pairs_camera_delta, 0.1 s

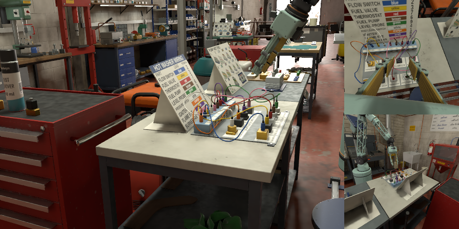R 368 -195 1414, -39 74 55, 63 -23 75, 57. Base. Camera 1315, -3 -96 -28

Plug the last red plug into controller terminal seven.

position x=+18 y=+9 z=-37 rotation rx=-1.4 ry=+5.1 rz=-1.4 grip=+40 | base forward=+0 left=+0 turn_left=+0.0
